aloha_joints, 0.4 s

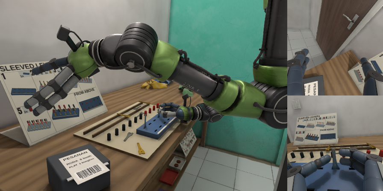R joints -31 -26 90 -32 29 119, 435 -46 69, 100 10 -1, 10 -100 1, 18, tips 0 -18 129, 12 17 131, -12 17 131. L joints 36 -12 128 45 -48 85, 509 474 261, 65 57 -50, 75 -58 32, 126, tips 0 75 145, 12 -74 147, -12 -74 147. Torso joints 647. Base. Camera 109 739 364, 44 -86 -27, -88 -47 4
[0.631, -0.208, 2.233, 0.793, -0.840, 1.480, 1.00, 0.000, 0.075, 0.145, 0.012, -0.074, 0.147, -0.012, -0.074, 0.147, -0.536, -0.452, 1.573, -0.558, 0.502, 2.069, 0.14, 0.000, -0.018, 0.129, 0.012, 0.017, 0.131, -0.012, 0.017, 0.131, 0.647, 0.000, 0.000, 0.000]

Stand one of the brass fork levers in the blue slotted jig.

[0.631, -0.209, 2.234, 0.794, -0.839, 1.479, 1.00, 0.000, 0.075, 0.145, 0.012, -0.074, 0.147, -0.012, -0.074, 0.147, -0.566, -0.494, 1.631, -0.528, 0.484, 2.037, 0.15, 0.000, -0.019, 0.129, 0.012, 0.018, 0.131, -0.012, 0.018, 0.131, 0.647, 0.000, 0.000, 0.000]
